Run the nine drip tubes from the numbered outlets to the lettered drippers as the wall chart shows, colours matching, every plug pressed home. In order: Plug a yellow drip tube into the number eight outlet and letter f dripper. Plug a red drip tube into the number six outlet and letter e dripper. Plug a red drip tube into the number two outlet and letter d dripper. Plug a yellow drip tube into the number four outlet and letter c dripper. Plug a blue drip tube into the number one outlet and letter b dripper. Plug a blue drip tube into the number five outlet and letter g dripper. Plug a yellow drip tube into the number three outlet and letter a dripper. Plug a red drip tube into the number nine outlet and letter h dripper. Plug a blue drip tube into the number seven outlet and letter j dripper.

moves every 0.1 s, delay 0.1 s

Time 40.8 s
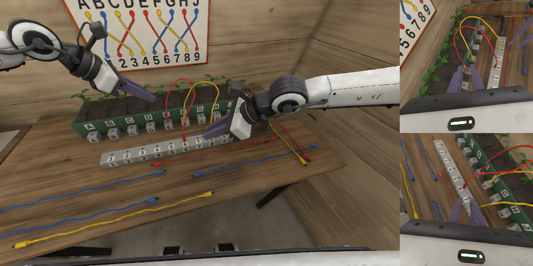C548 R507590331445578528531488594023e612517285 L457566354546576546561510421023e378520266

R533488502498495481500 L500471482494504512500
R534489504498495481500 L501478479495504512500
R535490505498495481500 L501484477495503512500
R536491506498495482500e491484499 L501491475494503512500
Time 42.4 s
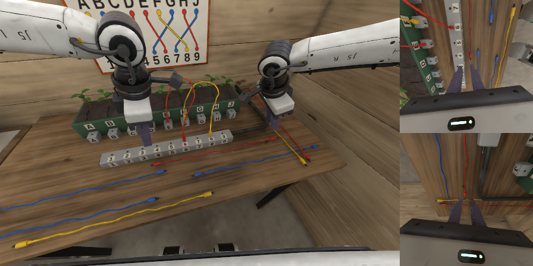C548 R571591343542589516484490598023e599505289 L460584315481598504533510406023e403502282

R524525506499495482500e488524517 L501542496491503512500
R518524505499496483500e484522517 L501537498492503512500
R513523504499496486500 L501531499493503510500
R508518502499497490500 L500523500495502506500
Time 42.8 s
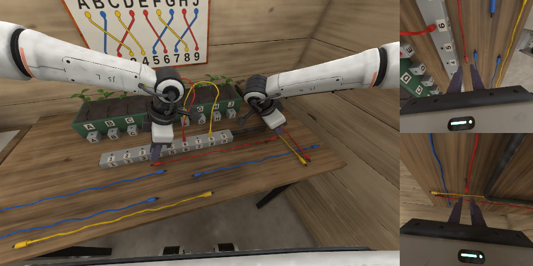C548 R580602345563576517476498597023e594515296 L460602314463593492527502404023e418510293

R503510500500498495500 L500512501498501503500
R501503500500499498500
hold
hold
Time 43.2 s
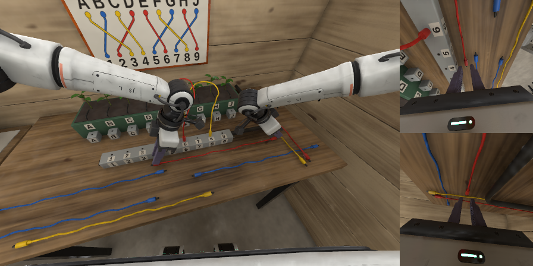C548 R582606346568571518473500596023e590519299 L460607314459590489526500403023e424515296

hold
R499509500501501500500e501510502 L501510500
R499518500501502500500e501520504 L501519500500500499500
R500521500500502500500e499518504 L500521500
R500517499e498512503 L500517500
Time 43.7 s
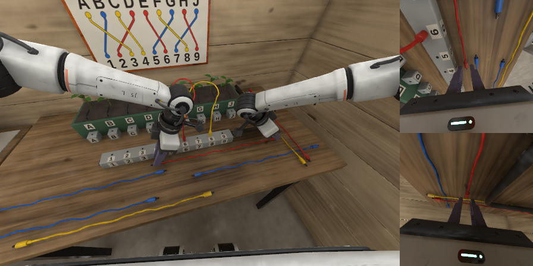C548 R582610346568571518475500597023e590523300 L460611314459591489526500403023e425517297

R500510499 L500510500
R500503500
L500501500
R500502500500500501477 L500501500500500500477
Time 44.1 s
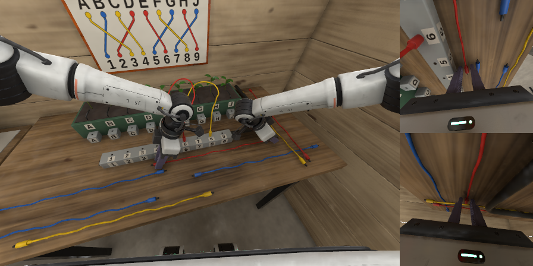C548 R582615346569570517476500597023e589526301 L460616314460591489526500403023e425520298

hold
hold
hold
hold
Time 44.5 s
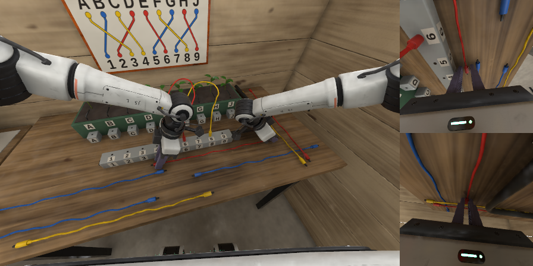C548 R582615346569571517476500597011e590526301 L460616314460591489526500403015e425520298

hold
hold
hold
R498487500501501502500 L501487500502500498500
R495472498501502505500 L505472499505501496500
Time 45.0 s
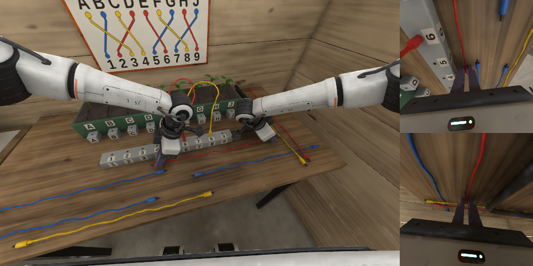C548 R582614345568571517476500597011e589526301 L460615314460591490526500403011e425520298

R486462491502505508500 L513463496509502493500e487470487
R477460485503507510500 L520462494511502491500
R474459481503507509500 L523462495511502490500
R473460479503507509500 L523462497510501490500
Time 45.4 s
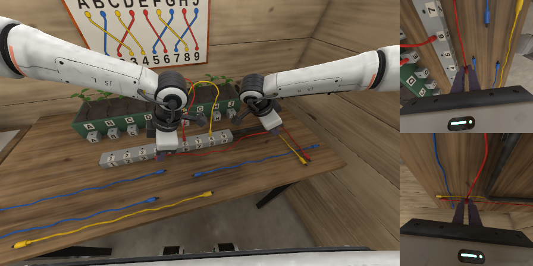C548 R574597341560579516484493598011e594517297 L467599312471596505524512404011e419508292

R473461477504508510500 L521462500509501490500
R475461475504509510500e506477488 L518462504508501489500
R478462473505510511500e505470483 L513463510507501488500
R480464472506511512500e508472480 L508465515506500487500
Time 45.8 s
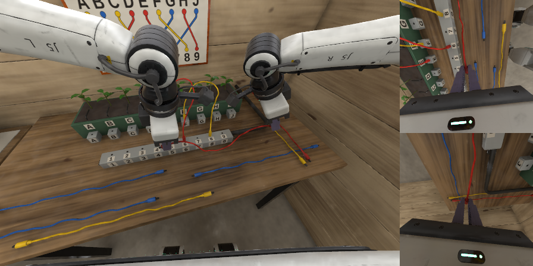C548 R563580330549586515497484599011e597508292 L476582313487597519525522406011e414500286

R483472472506512512500e511483482 L505470519504499487500
R485481475507513511500e511489485 L505477521501498488500
R485490480508513510500 L506486520498496489500
R486497484509513509500 L506493516496494490500
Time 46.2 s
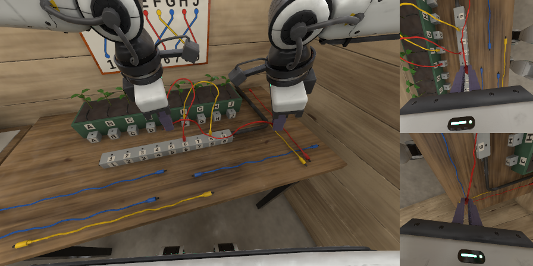C548 R555568319536592518519474595011e602499284 L478570321505597523531520407011e405499281

R489504489508511508500 L505501510495494492500
R493508494507509506500 L504506506494495494500
R497507498504505503500 L503505503496497497500
R499503499
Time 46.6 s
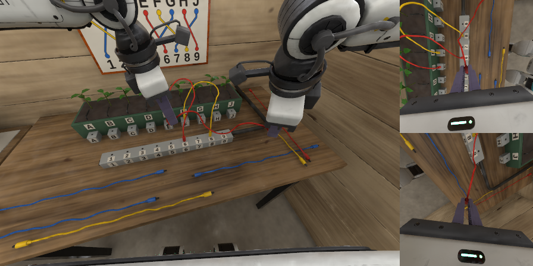C548 R551570314530592524536466587011e604498281 L480570326515598515541508409011e403503282

hold
hold
hold
B500500507
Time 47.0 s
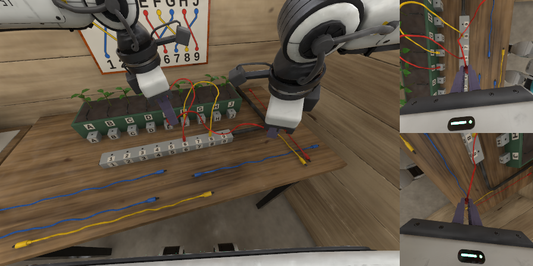C548 R551570314530593524536466587011e604498282 L480570326515598515541508409011e403504283

B500500519
B500500532
R499500501 L498501500500499500500 B500500543
R499500501 B500500553
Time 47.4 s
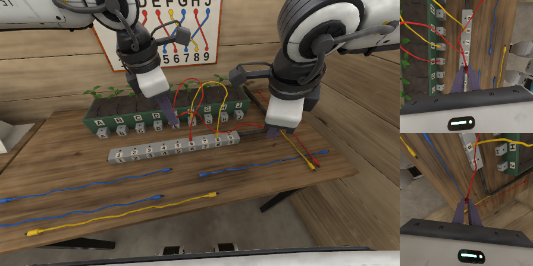C548 R551570314529593524536466587011e605498280 L480570326514598515541508409011e404504284

B500500562
R499500500 B500500568
B500500572
B500500574
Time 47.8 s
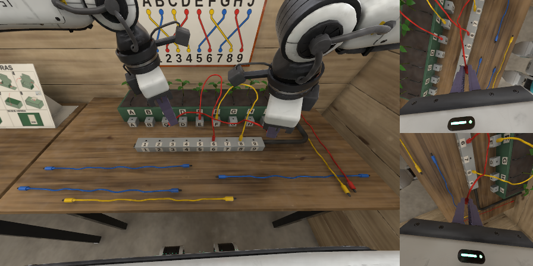C548 R551570314530593524536466587011e605498279 L480570325514598515542508409011e405504285

B500500573
B500500569
B500500563
B500500555
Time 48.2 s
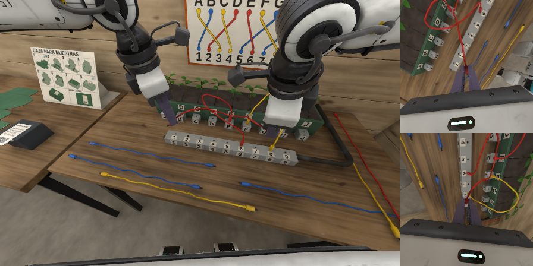C548 R551570314530592524536466587011e605498279 L480570325514598515542508409011e405504285

B500500546
B500500535
B500500522
R501500499 B500500509
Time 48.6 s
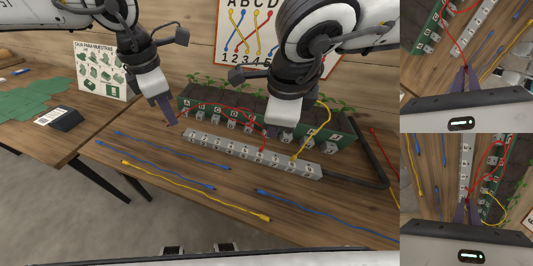C548 R551570314530592524536466587011e604498281 L480570325514598515542508409011e403504283

R502500499 L502499500
hold
L500500500
hold
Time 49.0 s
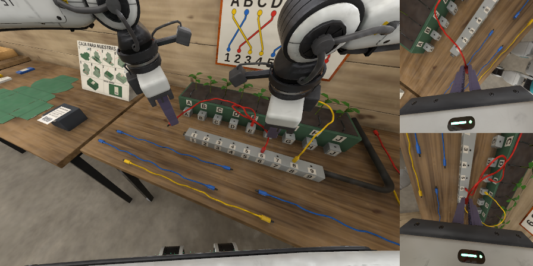C548 R551570314529593524536466587011e604498282 L481570325514598515541508409011e403503283

hold
hold
R500499500502505501500 L500499500502500496500
R499497500504511501500 L500497499504500493500
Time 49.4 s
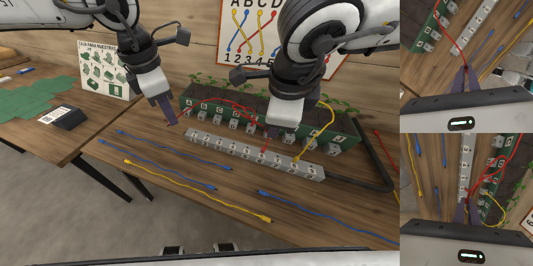C548 R551570314530592524537466586011e604498282 L480570325515598516542508409011e403504283

R496494499505514502500 L501493499505500490500
R495491499507515502500 L502490499506499489500
R493487501508515503500 L504487500506499488500
R489483503508515503500 L506483501506499488500
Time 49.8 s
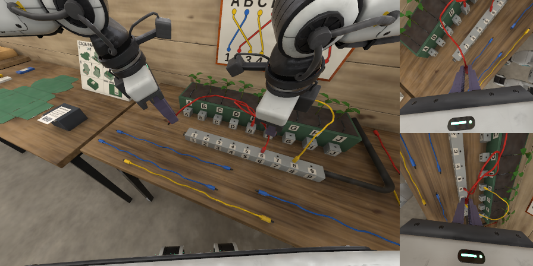C548 R550567314532591526556460573011e601496282 L481567325529593524544510411011e394506278

R485480505509515504500 L508481503505499488500
R481478509510515504500 L510481505505499488500
R478476515510514505500 L513482507506499488500
R474475520511512506500e476484499 L515482509506498488500
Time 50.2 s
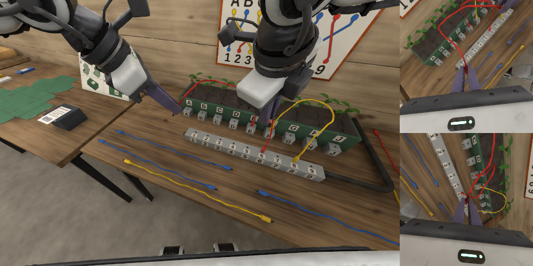C548 R541557318533589532575455548011e592489282 L486558327547582534547509412011e387510273

R472476527512511506500 L518486511505498488500
R472480534513510507500 L520491513505498488500
R474487541513509509500 L521498516505498488500e503505505
R478495545513507510500 L523505516505497488500e503506506
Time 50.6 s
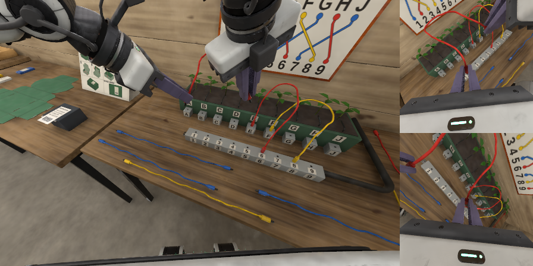C548 R530548330530586541585456529011e583485283 L493553332558571540551507414011e386512273

R486506547513505511500 L522515515505497489500e505512510
R494517546513504512500 L520523514505497490500
R504528542512502513500 L518529512504497491500
R512536535511500513500 L516533510504497492500
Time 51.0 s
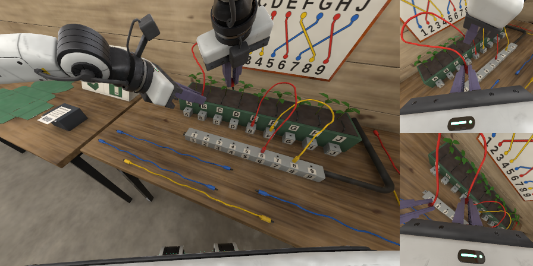C548 R525552350520582554594468514011e580489287 L503561339566558548556504417011e388517277

R517540527509499512500 L512535507503497493500
R519543520507499512500e535526500 L509535505503498493500
R519545515506498511500 L507534504503498494500
R519546510506497511500 L505535503502497495500
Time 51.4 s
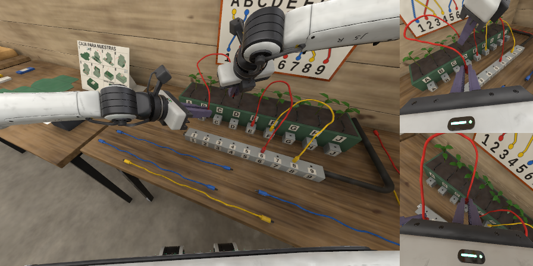C548 R532570362505576564598484511011e594500289 L508577342570548553559501419011e390532282

R517547507505498510500 L504535503502498496500e503539499
R513546504504498509500 L503534502502498497500e502540495
R509541502502498506500 L501530501501499498500e502540492
R506532501501499504500 L500524501501499499500e502533491
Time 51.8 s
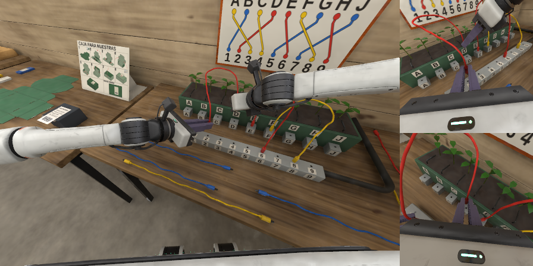C548 R539591365492572569599497514011e607515288 L510592343571543556562500421011e391551281

R503518501501499502500 L500514501e502521494
Le500511496
hold
R500500500 L500500499
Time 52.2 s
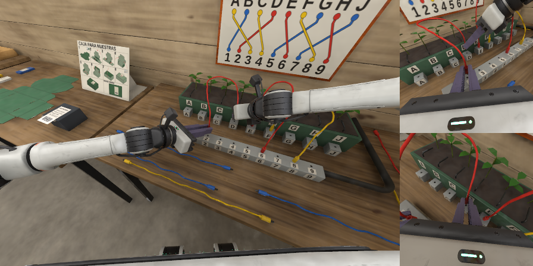C548 R540597365489571570599500515011e610521288 L510597343571542557562500422011e392561279

hold
R500500500 L500500500
hold
hold
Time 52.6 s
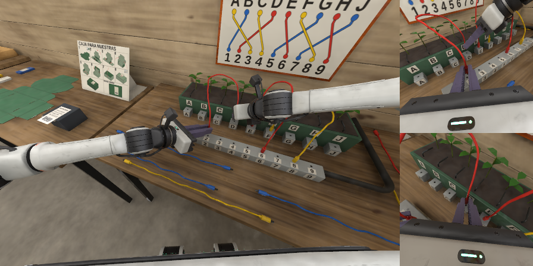C548 R540598365489571570599500515011e610521288 L510597343571542556562500422011e392561279

hold
hold
hold
R501504501500501501500 L499504501
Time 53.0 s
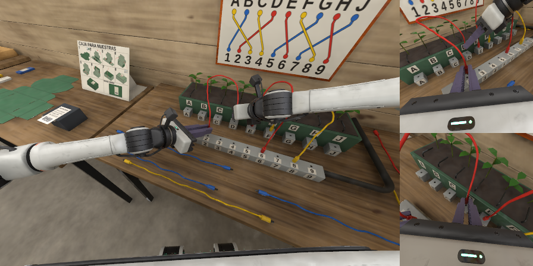C548 R540598365489571570599500515011e610521288 L510597343571542556562500422011e392561279

R502508501 L498509502
R502510501 L498511502501500499500e501514494
R501511500 L499511501e501517492
R500513498 L499513499e502517492
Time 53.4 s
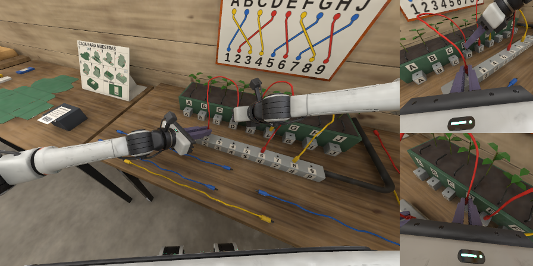C548 R541601366489571570599501515011e610523288 L509601344571542557562500422011e392564277

R500515497 L499514498e502517491
R500517496 L497518498e501515492
R501519496 L497520498e501512493
R501518497 L498520499e502509496
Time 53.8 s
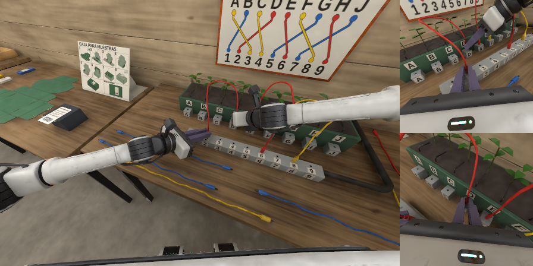C548 R541605366489568573599500515011e610527290 L509604344572538558562501422011e392573273

R500513498 L499515500e503505500
R500508499 L499510500e502498504
R500504499 L500505501e501495505
R500502499 L500504501e501496504
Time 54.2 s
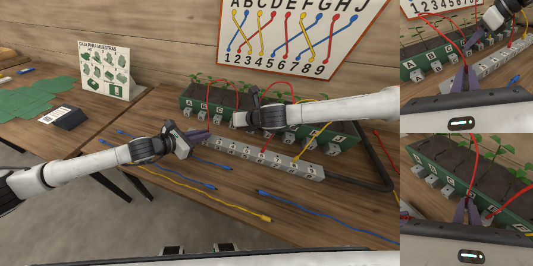C548 R541605366489569571599500514011e610526290 L509604344572539557562501422011e393574273

Le501498502
hold
hold
R500502499499499500512 L500503500499500501512
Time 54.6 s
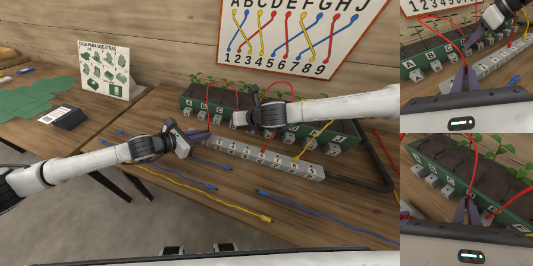C548 R541605366489570571599500514011e609525289 L509604344572540557562500422011e393573273

hold
R500502499499500500500
hold
hold
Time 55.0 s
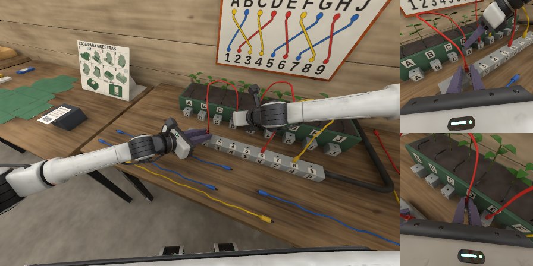C548 R541605365489570570599500515017e610525289 L509605344571541557562500422023e393572273

L500500500
R500498499 L498499499
R501489492 L491493493
R502478484e507484490 L484487488500500501500
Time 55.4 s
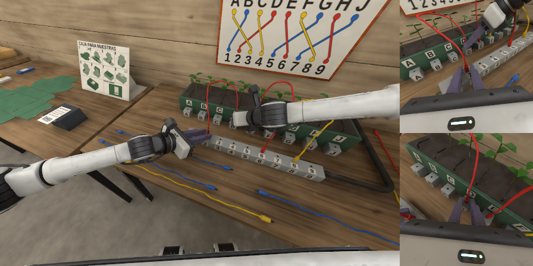C548 R541605364489571570599500515023e609525289 L508604343571542556562500422023e393572273

R503465483497500498500e506475488 L483487487499501503500
R503456487494499496500e503470487 L486489489499503506500
R502453488492499496500e501468486 L488491492499504507500
R502451487492499496500e499469486 L489492492499504508500
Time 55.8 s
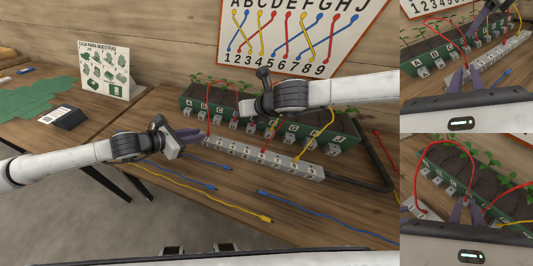C548 R542588358491575566599498516023e612516284 L501599338570546554560503420023e386565271

R502450484492498495500e499472486 L490492492499504508500
R503450481492498495500e498475486 L490492493498503508500
R503452478492498496500e498477485 L489492494498504508500
R502453476491498496500 L488492494499504509500
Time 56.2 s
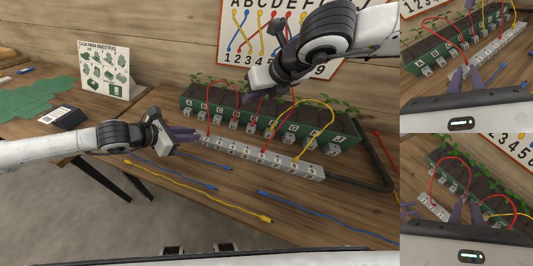C548 R543566350494582557598494519023e613503277 L497595334567556550555508417023e383554272

R502454473491498495500 L487491493499504509500
R503456470491497495500 L487492493498504509500
R504458467490497495500 L485491493498505510500
R504461463489497495500 L484490493498505512500
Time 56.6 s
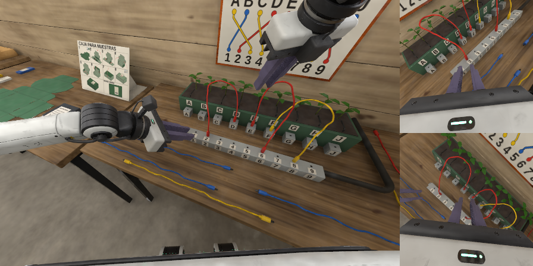C548 R545546338498589546597490524023e611495271 L491591331561565544548514413023e380545272

R503465458488496494500e491481489 L481489493498505513500
R503470455487495493500e490482490 L479489492498506514500
R502481451486494493500e492487493 L476489491498507515500
R502494450485493493500e495492495 L474489491497508516500
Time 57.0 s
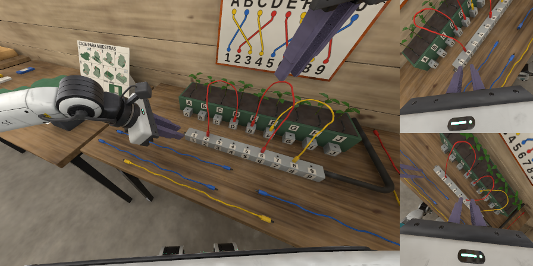C548 R546532319504596529594486533023e608488267 L482586328550578537536520409023e380536271

R502508452485492493500e497496498 L473489492497508517500
R502520454485492493500e499500502 L472491493497507517500
R501531458485492493500e499503505 L472494493497507517500
R501539462486491493500 L472496493497507516500
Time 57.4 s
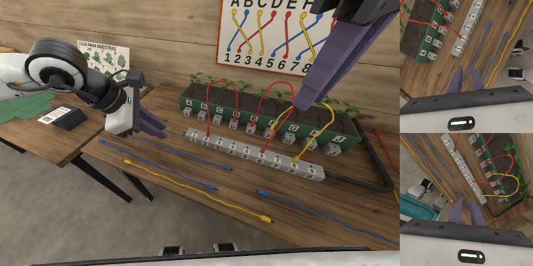C548 R547537298512599510587485546023e608486265 L469582324533590529520523405023e380528271

R501543468487491494500 L473498494498507516500
R500545472488492495500 L474500495498507516500
R500548475488491494500e492508520 L475503495497506515500
R500549478489491494500e487508522 L475506495498506515500
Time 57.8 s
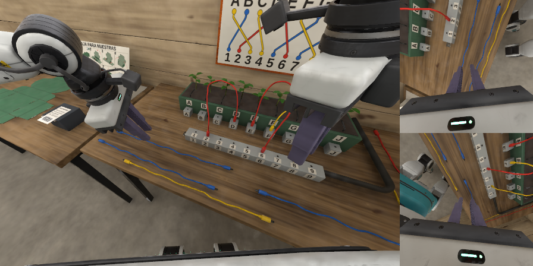C548 R547557284522597493579487560023e606489270 L457581321513596523503523403023e381524272

R500549481490491495500e484511525 L474509495498507515500
R501549483490490495500e480514529 L474512495498507515500
R501548485489489494500e474517532 L475516496498507516500
R500547487489488493500 L475520496497507517500
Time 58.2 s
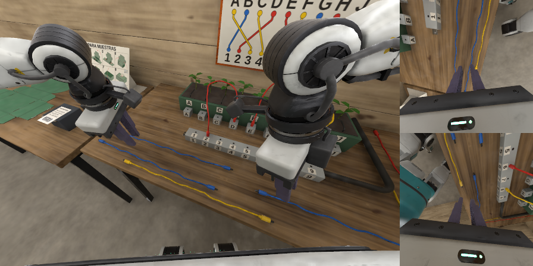C548 R548579276533593482567490574023e598494282 L446586319493598520488519402023e382522273

R500543489490488493500 L477523496497507517500
R500538491491488494500 L479525496498508517500
R501532493492487493500 L481526496498508517500
R501526496492487493500 L484526497498507516500
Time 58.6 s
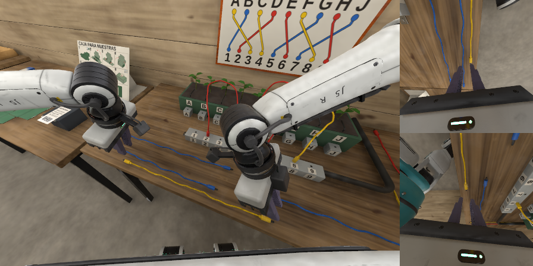C548 R548599270550583475548497587023e579507299 L435598317467593518471508405023e387525279

R500520498494489494500 L489525498498506513500
R500515498496492495500 L493521499498505510500e515506513
R500508499498495497500 L496513499499502506500e509503508
L499504500500501502500e504500503
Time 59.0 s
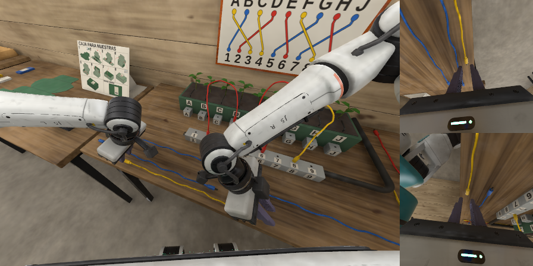C548 R548606270560577477537500593023e570513303 L431606316454587518464500407023e392527283

R500500500 L500501499
L500500500500500500500
L500500500
hold
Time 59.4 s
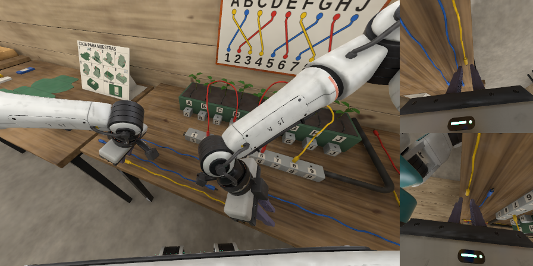C548 R548606270560577477536500593023e568514303 L431607316454587518463500407023e393528284

hold
R500510500499501500500 L500509500
R500520501 L500519500500499500500
R500522501 L500521500
R500518500e494509503 L501518500
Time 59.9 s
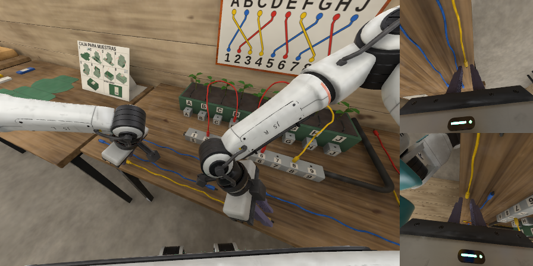C548 R548610270560577476537501593023e568517304 L431611316453587518464500407023e393530285

R500510500 L501511499
R500503500 L500503500
hold
R500502500500500501477 L500502500500500500477
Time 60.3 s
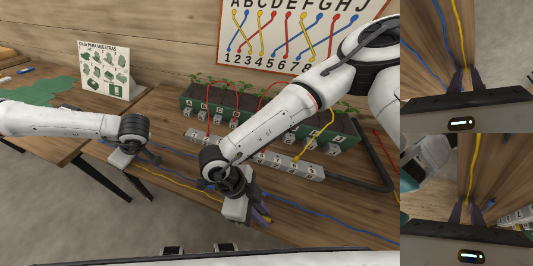C548 R548615270560576476537500593023e566520305 L431615316453586518464500407023e394532286

hold
hold
hold
hold
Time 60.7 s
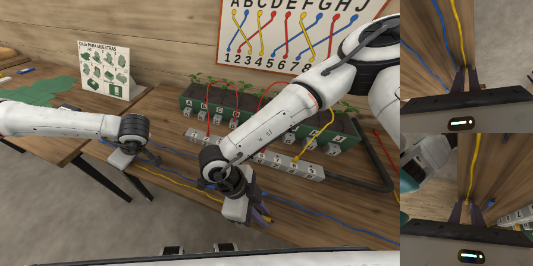C548 R548615270560577476537500593017e566519305 L431615316453586518464500407012e394532286

hold
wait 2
R499487500502502502500 L500490501500500499500
R497471501504504503500 L500478500500499498500
R493460503508507505500 L502472499501497496500
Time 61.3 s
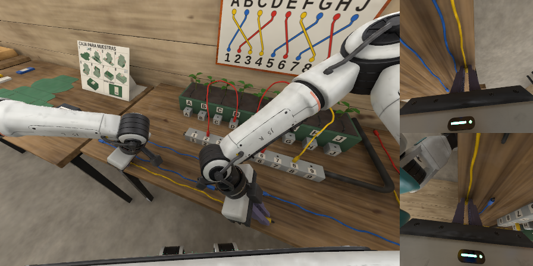C548 R548613270558578476538499592011e567517304 L431614316453587518464500407011e394531285

R489457506511509506500 L504473498501495495500
R485457510512510507500 L506473498501495494500
R482457514512511507500e517466478 L509472498501495493500
R481457518512511507500e513469478 L512470498501495493500
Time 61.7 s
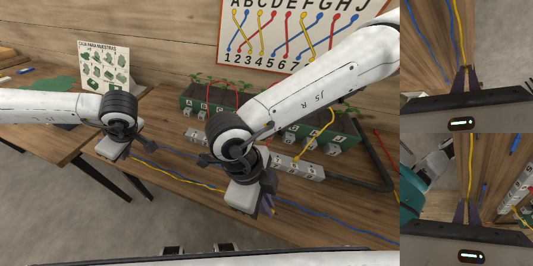C548 R542592273546587484552489585011e578498294 L434600315460590517471505404011e390525281

R480458521512511507500e512474479 L515468499501496493500
R482461525512511507500 L518466500501496492500
R484463528512511507500 L521464500501495491500
R487466529513511506500 L524462502501495491500e506482500
